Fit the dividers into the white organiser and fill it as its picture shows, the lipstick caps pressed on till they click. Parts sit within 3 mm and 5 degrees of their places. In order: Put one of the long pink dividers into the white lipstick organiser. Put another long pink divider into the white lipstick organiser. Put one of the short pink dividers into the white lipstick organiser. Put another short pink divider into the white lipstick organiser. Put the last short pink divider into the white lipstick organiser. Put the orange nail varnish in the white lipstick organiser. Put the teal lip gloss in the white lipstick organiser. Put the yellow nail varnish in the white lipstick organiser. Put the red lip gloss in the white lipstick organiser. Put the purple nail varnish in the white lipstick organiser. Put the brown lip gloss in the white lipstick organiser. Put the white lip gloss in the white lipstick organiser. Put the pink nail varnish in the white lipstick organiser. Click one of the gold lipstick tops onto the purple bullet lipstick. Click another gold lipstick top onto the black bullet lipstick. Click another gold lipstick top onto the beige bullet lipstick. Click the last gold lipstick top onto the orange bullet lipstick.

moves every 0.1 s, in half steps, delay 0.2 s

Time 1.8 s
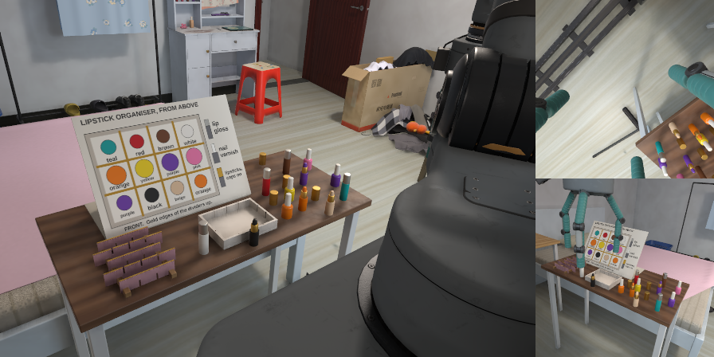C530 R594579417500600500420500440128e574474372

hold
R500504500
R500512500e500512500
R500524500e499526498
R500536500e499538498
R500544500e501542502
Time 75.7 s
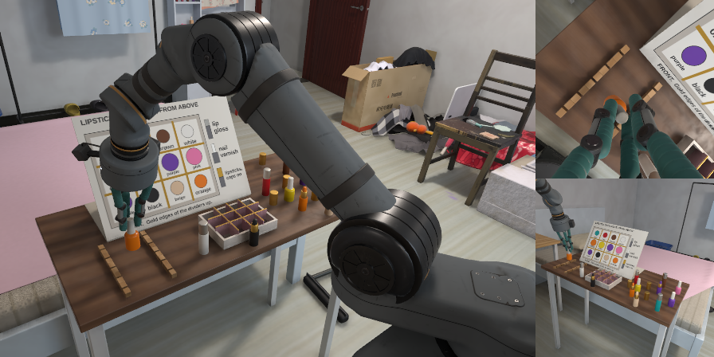C530 R437629418482595525443469576019e493531371

B500491499
B500492499
B501493500
B501494501
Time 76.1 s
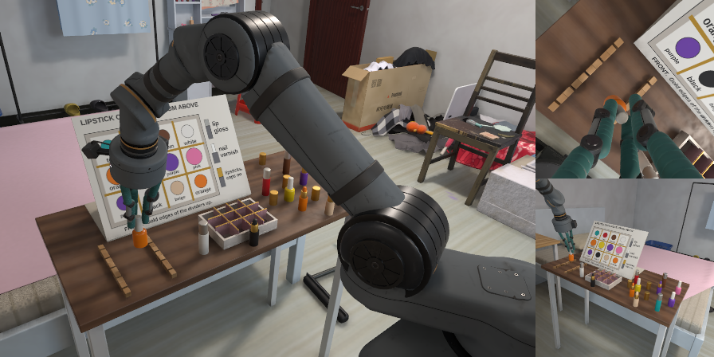C530 R441629421482595525443469576019e497531373

B499496500
B499498500
B501498500
B501491500
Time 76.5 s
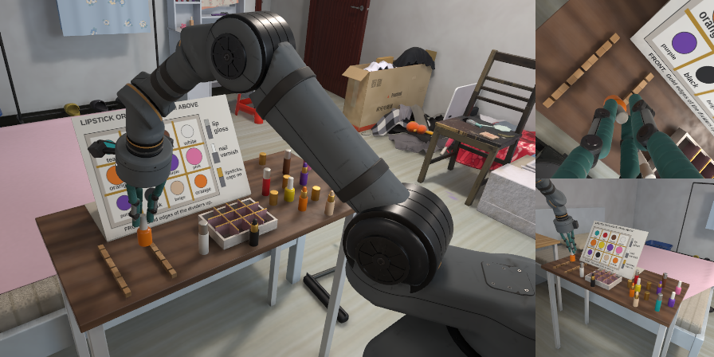C530 R442629421482595525443469576019e498531374

B500478500
B500463500
B500451500
B500443499
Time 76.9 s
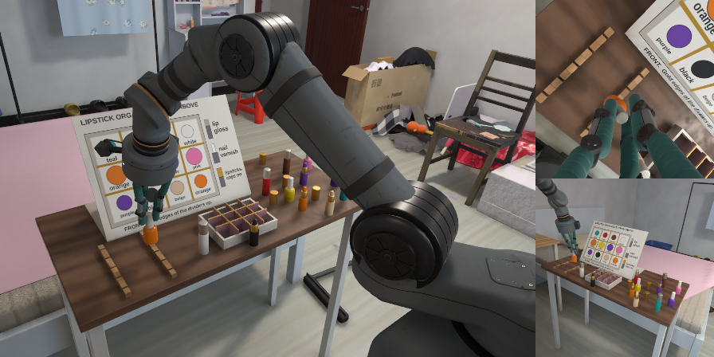C530 R448629426482595525443469576019e504531379

B500440499
B500441500
B500446500
B500455500
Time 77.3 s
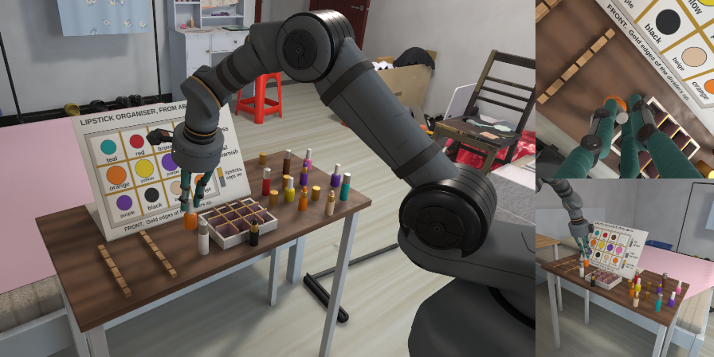C530 R469629442482595525443469576019e525531395

B500466500
B500480500
R497500497
hold
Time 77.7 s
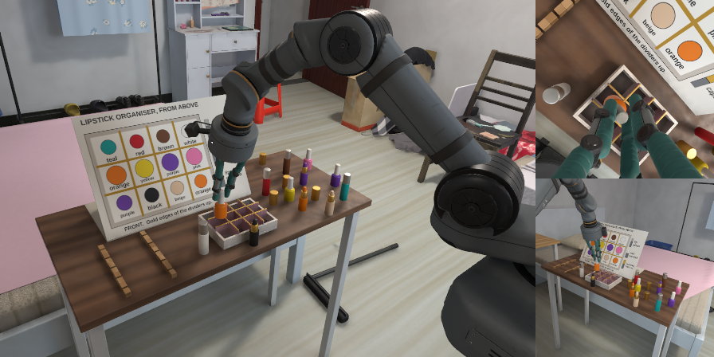C530 R482629452481595524443469576019e538531404

hold
hold
hold
hold
